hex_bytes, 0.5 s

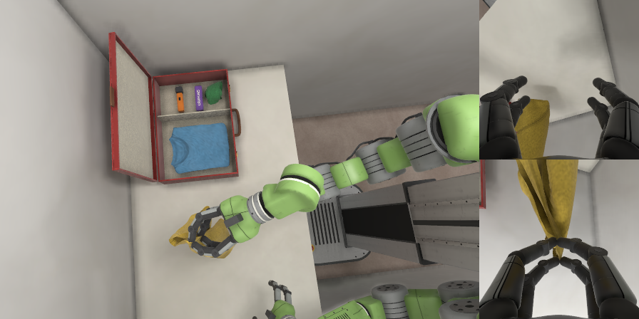R -92 691 -41, -80 45 -40, 43 -3 -90, 0, tips 18 -9 145, 18 4 142, -18 8 144, -18 -7 144. L 84 1026 -257, -24 96 12, -44 0 -90, 103, tips 18 61 147, 18 -59 147, -18 -58 147, -18 58 147. Base. Camera 1257, -1 98 19, 100 1 0

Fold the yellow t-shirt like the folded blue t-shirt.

9B795884880287C7FFFFF8008008008008008008008008008008008008C17CB7FF7D184B77354480077C8168008C380A8008C180F80073F80F800800800
